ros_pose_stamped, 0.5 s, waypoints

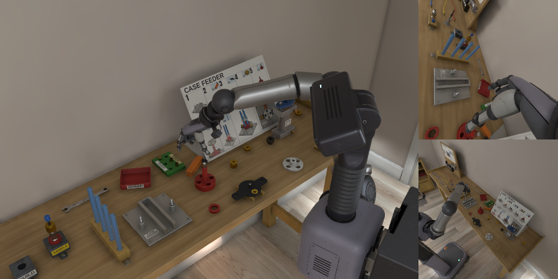R 532 -58 264, 0 0 -100, 93 36 0, 53, tips 13 -7 104, 13 82 105, 5 37 62, -9 34 55. Base. Camera -138 742 1079, 48 -64 -60, -81 -59 -3
pose: {position: {x: 0.5321, y: -0.0583, z: 0.2638}, orientation: {x: -0.566, y: -0.824, z: -0.001, w: 0.001}}
gripper: {position: 0.0532}
thumb: {thumb_x: 0.0129, thumb_y: -0.0066, thumb_z: 0.1041}
index: {index_x: 0.0128, index_y: 0.0816, index_z: 0.1055}
middle: {middle_x: 0.0052, middle_y: 0.0369, middle_z: 0.0625}
ring: {ring_x: -0.0085, ring_y: 0.0337, ring_z: 0.0555}
base: {forward: 0.0000, left: 0.0000, turn_left: 0.000}

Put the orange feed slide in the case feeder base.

pose: {position: {x: 0.5928, y: -0.1343, z: 0.1897}, orientation: {x: -0.595, y: -0.804, z: 0.000, w: 0.000}}
gripper: {position: 0.0270}
thumb: {thumb_x: 0.0128, thumb_y: 0.0130, thumb_z: 0.1045}
index: {index_x: 0.0128, index_y: 0.0655, index_z: 0.1053}
middle: {middle_x: 0.0051, middle_y: 0.0371, middle_z: 0.0624}
ring: {ring_x: -0.0085, ring_y: 0.0338, ring_z: 0.0556}
